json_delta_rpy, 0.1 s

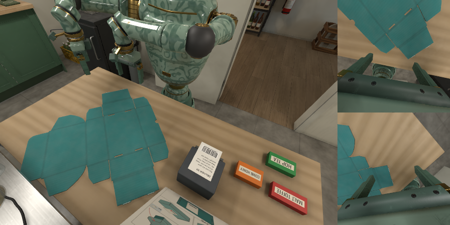R 469 -247 156, 0 -2 -100, -62 -78 1, 110. L 410 -35 139, 0 0 -100, 0 -100 0, 110. Base. Camera 829 408 550, -58 -33 -74, -52 86 2

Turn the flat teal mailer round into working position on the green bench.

{"right": {"position": {"x": 13.0, "y": 15.7, "z": -10.3}, "grip": 0.64}, "left": {"position": {"x": 13.0, "y": 16.9, "z": -1.5}, "rotation": {"roll": 0.0, "pitch": 0.1, "yaw": -2.0}, "grip": 0.64}}
